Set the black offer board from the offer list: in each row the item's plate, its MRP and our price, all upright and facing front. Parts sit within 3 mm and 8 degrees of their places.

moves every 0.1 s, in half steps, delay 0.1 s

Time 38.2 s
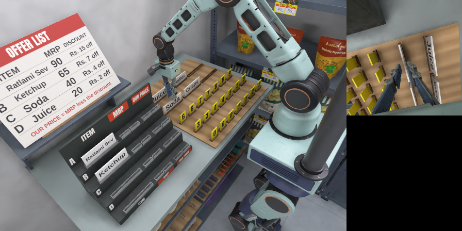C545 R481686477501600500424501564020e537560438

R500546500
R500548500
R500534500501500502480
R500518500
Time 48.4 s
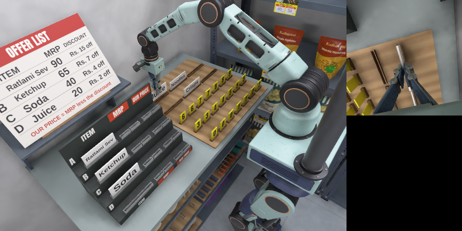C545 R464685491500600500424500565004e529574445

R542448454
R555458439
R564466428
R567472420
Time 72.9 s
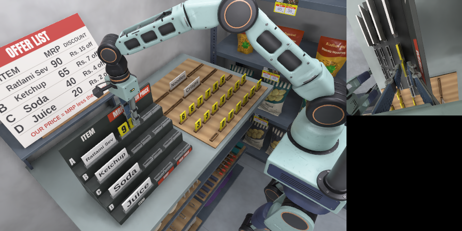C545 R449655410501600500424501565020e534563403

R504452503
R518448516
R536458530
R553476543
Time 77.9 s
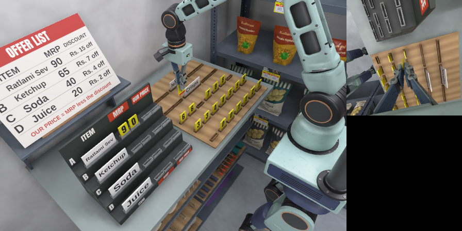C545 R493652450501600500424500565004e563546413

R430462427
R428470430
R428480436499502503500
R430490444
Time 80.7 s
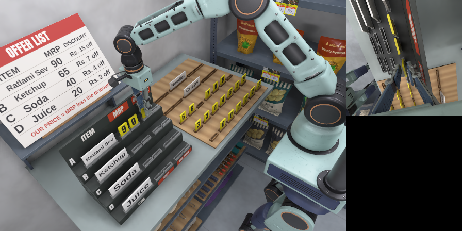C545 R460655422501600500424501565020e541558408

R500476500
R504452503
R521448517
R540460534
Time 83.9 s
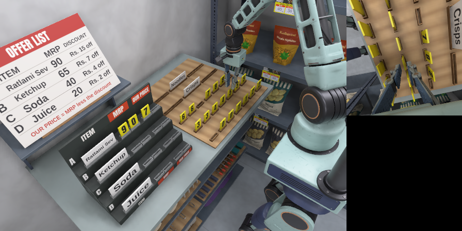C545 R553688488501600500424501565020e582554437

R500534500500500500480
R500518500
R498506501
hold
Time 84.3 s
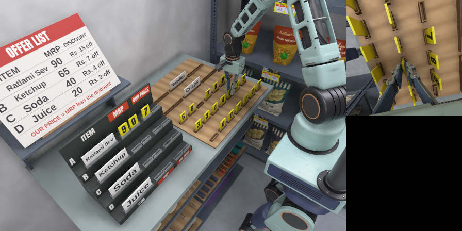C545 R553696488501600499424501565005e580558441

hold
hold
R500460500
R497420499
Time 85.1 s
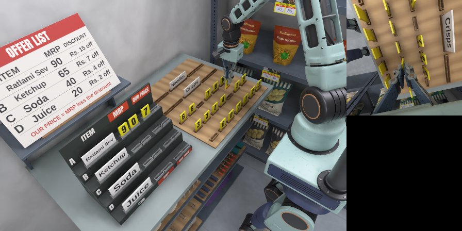C545 R546675487501600500424501565004e581548429

R421440449
R418448443
R417454441
R418458439
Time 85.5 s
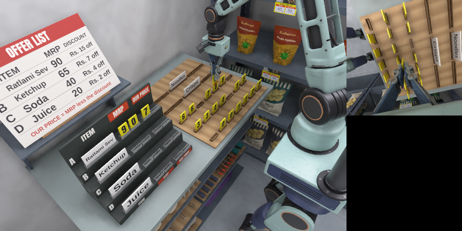C545 R528662475501600500424501565004e577544420

R419460434
R419462434
R417462435
R418464437
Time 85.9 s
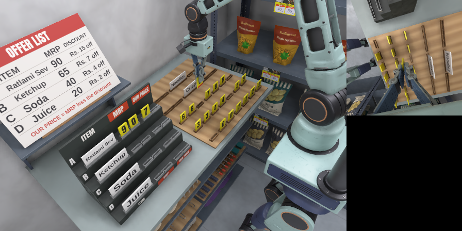C545 R512655463501600500424501565004e573543416

R418468437
R417470435499500503500
R414472434
R417476435
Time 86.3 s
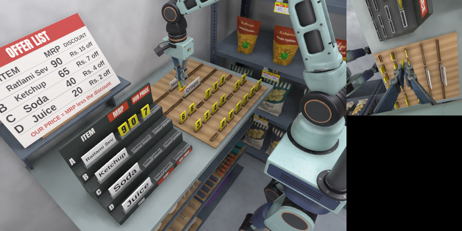C545 R493647449501600500424501565004e566544412

R416484438
R417492441
R430504453
R447514467
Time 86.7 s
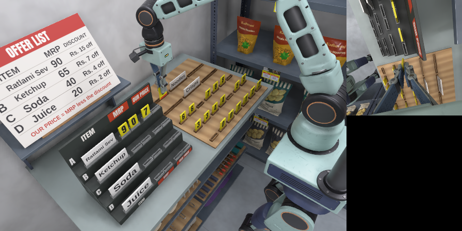C545 R473643434501600500424501565004e552551411

R473510484
hold
R501500502
hold
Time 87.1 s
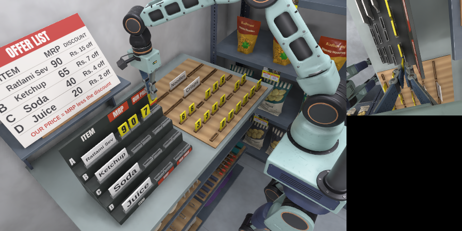C545 R468645431500600500424500565004e550552411

hold
hold
R502522499502502499500
R502542499
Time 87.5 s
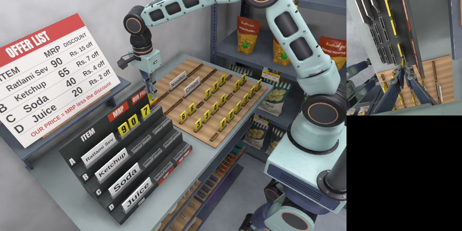C545 R467645431500600500424500565004e550552411

R499542498
R500528500
R500518500
R500512500499500498514
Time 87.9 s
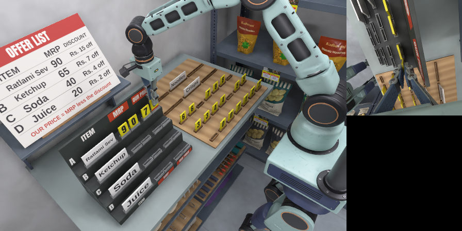C545 R468654431500600501424500565004e548554412

hold
hold
hold
hold
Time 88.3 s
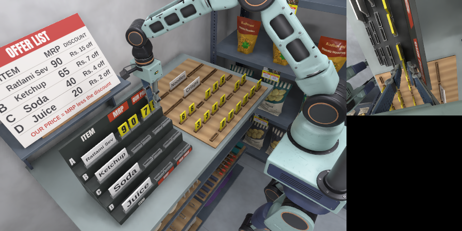C545 R468655431501600500424501565020e547555412

hold
R500496500
R500476500
R504456503
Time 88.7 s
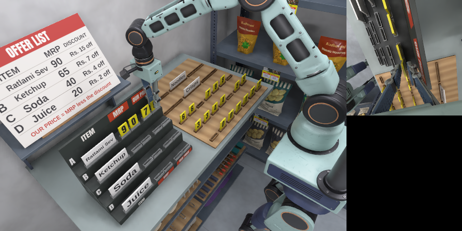C545 R468654431501600500424501565020e547555412

R521452517
R537464531
R550492541
R556520544
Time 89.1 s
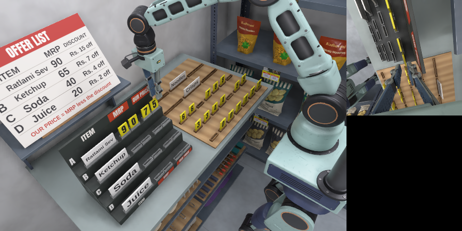C545 R473645436501600500424501565020e554550412

R556550544500498500500
R554574545
R547590540500500500500
R536596534
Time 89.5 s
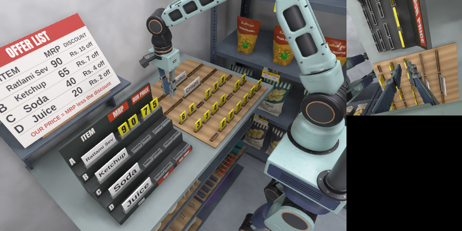C545 R484655444501600500424501565020e558549415

R531604528
R526600523
R520584519
R513560514501500502500
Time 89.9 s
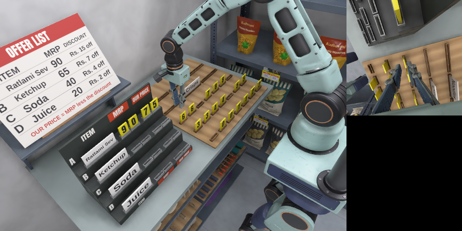C545 R492678451501600500424501565020e555555422

R507534506
hold
hold
hold
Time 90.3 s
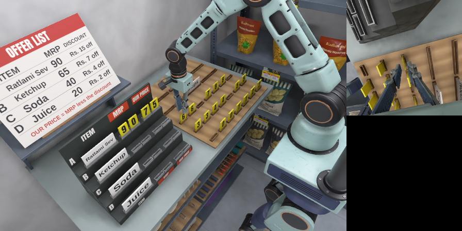C545 R493686452500600500424500565020e553558425

R503524501
R503548501
R502550499
R499534498500500500480
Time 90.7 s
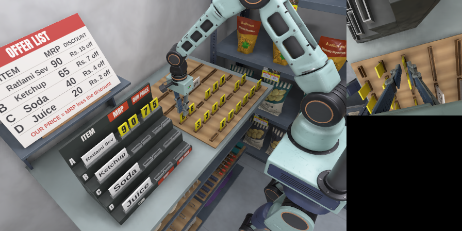C545 R494692453501600500424500565020e550561427

R499518498
hold
hold
R500500500
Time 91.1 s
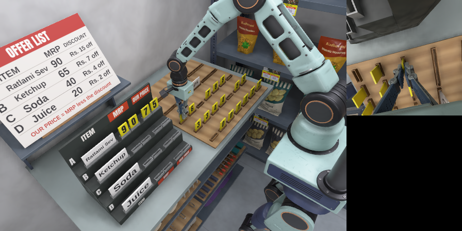C545 R494696452501600500424500565005e549563428

hold
hold
hold
hold
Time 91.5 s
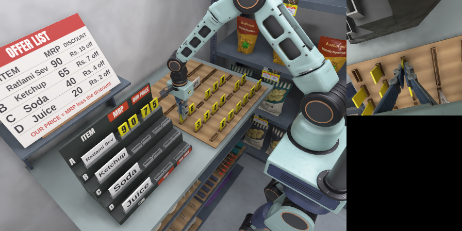C545 R494696452500600500424500565004e549563428

hold
hold
R500458500
R499418498
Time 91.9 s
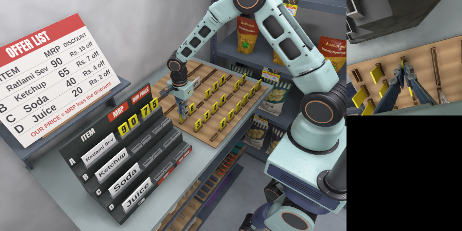C545 R494696452500600500424500565004e549563428

R494398483
R485400467
R478404453
R475408446
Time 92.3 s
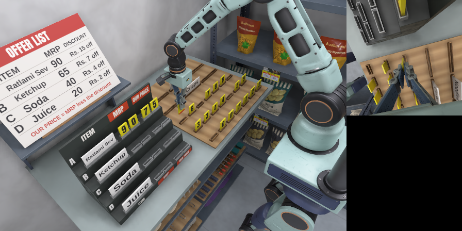C545 R491673447500600500424500565004e558551418

R467418438
R459428431
R449446420
R442464414
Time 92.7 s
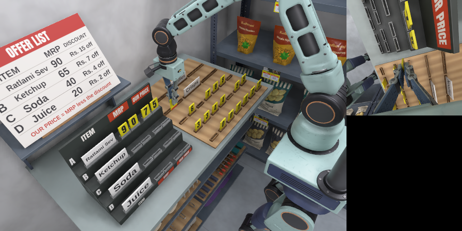C545 R483656433500600500424500565004e558547410

R435480413
R432494415497500499500
R429504414
R430510416
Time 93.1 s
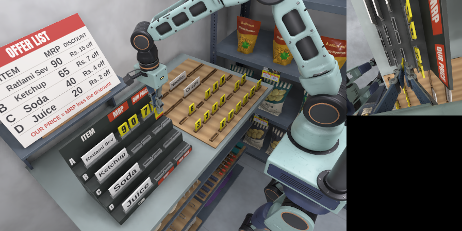C545 R471652416501600500424501565004e551550406

R434512420
R439516427
R451518441
R463518458
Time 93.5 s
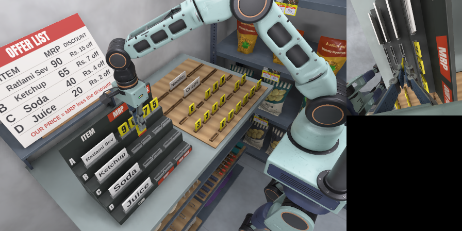C545 R454655397502600500424501565004e536559400

R479512479
hold
hold
hold
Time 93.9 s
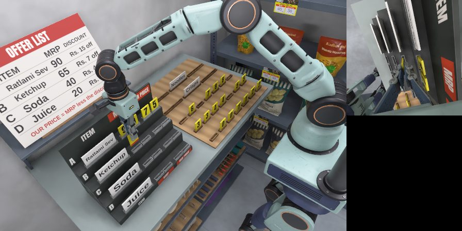C545 R451657393501600500424501565004e534561399

R501522497
R501542497
R500544500
R500530500
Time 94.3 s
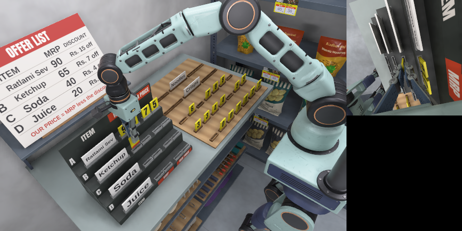C545 R451663393501600499424501565004e532563399

R500518500
R500512500500500500514
hold
R500502500
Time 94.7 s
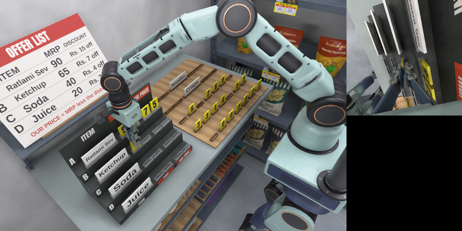C545 R451667393501600500424501565012e531564399

hold
hold
hold
R500476500
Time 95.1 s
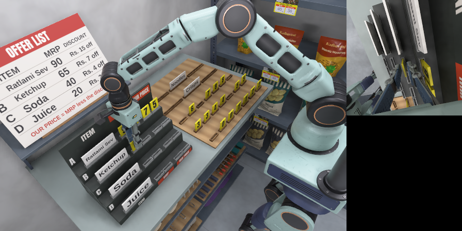C545 R451667393501600500424501565020e531564399

R504452503
R521446517
R539456532
R559470552
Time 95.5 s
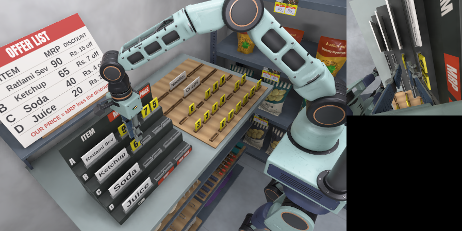C545 R454658395501600500424501565020e535560399

R571484566
R577500574500498500500
R579510575
R580514577502500499500
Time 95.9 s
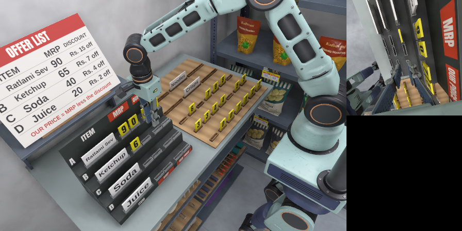C545 R470656410500600499424501564020e548551404

R577518574
R577522574
R576522577
R576524577
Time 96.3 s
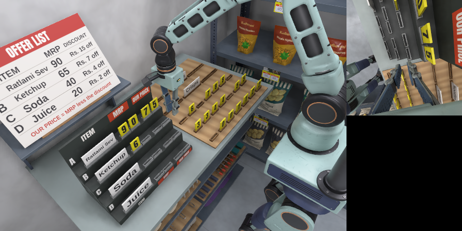C545 R489660429500600500424500565020e562545408

R575524575
R577524574
R575524575
R578524576
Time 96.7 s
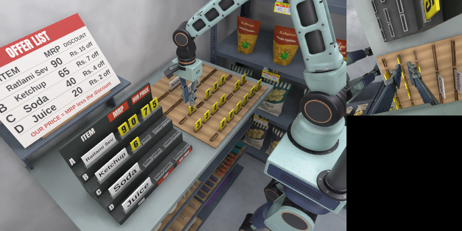C545 R504665443500600500424500565020e567544411

R578526576
R575524575
R578526576
R576524577
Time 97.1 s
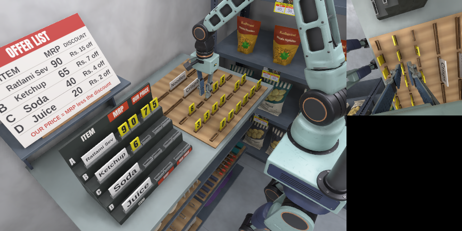C545 R524671462500600499424500565020e575544419

R578526576
R576526577
R577524579
R576524577
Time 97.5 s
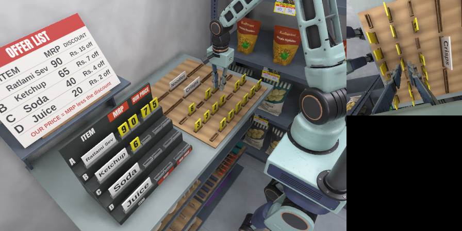C545 R539676476500600499424501565020e579547425

R575526575
R577528574
R574528574e521526541
R559524561
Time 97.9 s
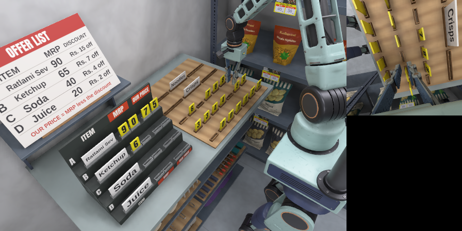C545 R558683495500600499424501565020e586554438

R542520542
R522512523
R505502506
hold
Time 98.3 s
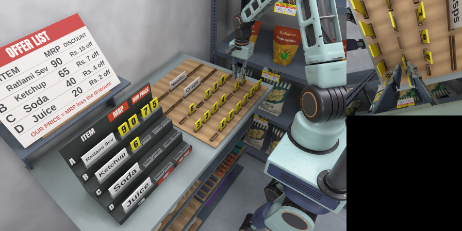C545 R564686501500600499424501565020e588557442

hold
R500526500
R499548498500502500500
R499548498
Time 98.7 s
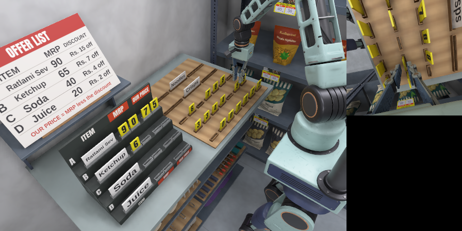C545 R564691501501600499424501565020e587559444

R498534501500500500480
R500518500
R500506500
hold
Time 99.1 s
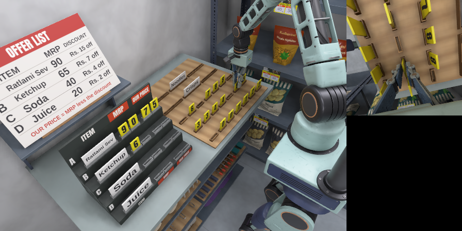C545 R563696501501600499424501565008e587561446

R500500500
hold
hold
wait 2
R500460500
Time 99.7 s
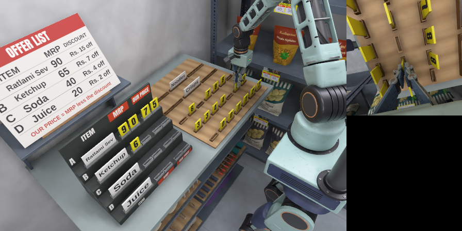C545 R563696501501600499424501565004e587561446

R496420497
R483410482
R466426465
R447438448
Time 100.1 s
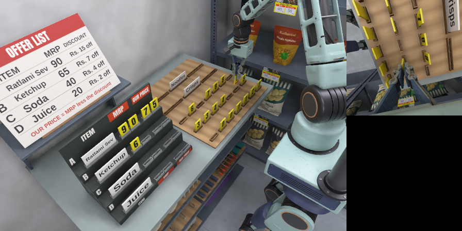C545 R561681498500600500424500565004e588554439

R434448434
R429460427
R424468427
R423474426500500500500
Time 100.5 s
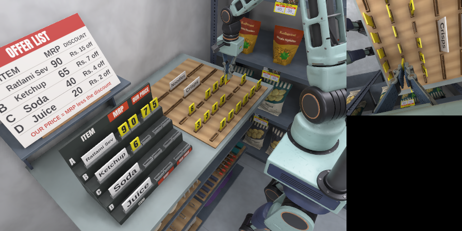C545 R544669482501600500424500565004e583545425

R422476424
R422478422
R420480423
R422482424
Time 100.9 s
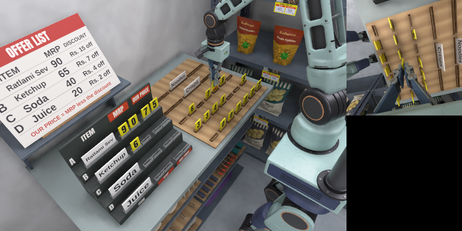C545 R526664465501600501424500565004e577542416

R423482426
R422482424
R422482424
R423484426
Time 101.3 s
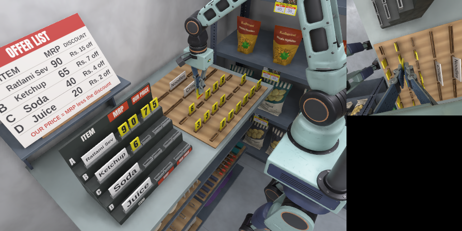C545 R511661450501600501424500565004e573542412

R422484424
R421484425
R421484425
R421488425
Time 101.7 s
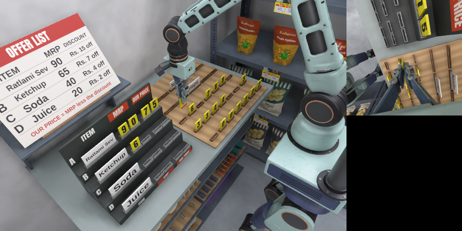C545 R494657434501600501424500565004e566543409

R421490425
R418492424
R420494427
R420500429
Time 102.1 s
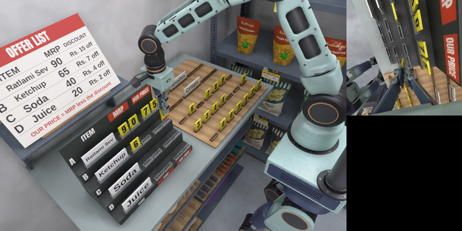C545 R476655417501600501424501565004e555547406

R424506432
R436512444
R455514459
R477510480
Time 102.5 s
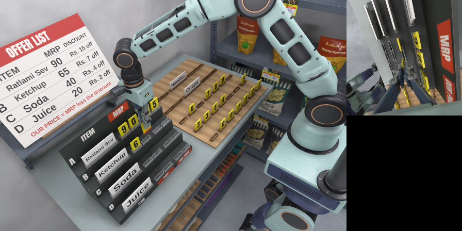C545 R460656404502600501424501565004e543554403

hold
R500500500
hold
R500504500
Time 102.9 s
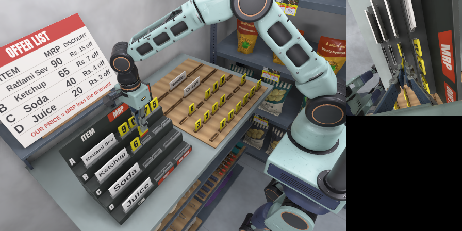C545 R458657402501600501424500565004e540556402

R500522500498500501500
R500540500
R500540500
R500530500500498500500
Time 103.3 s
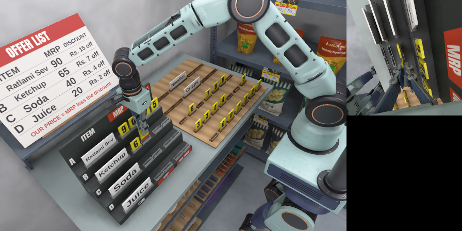C545 R458664402500600500424501565004e538558403

R503520501
R501512502500500500514
R500504500
hold
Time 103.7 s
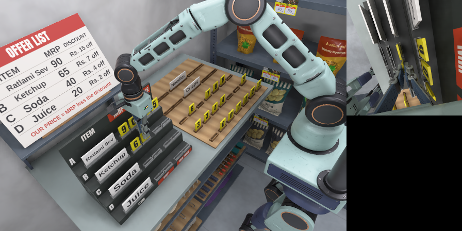C545 R459667402501600500424501565013e538559404

hold
hold
hold
hold
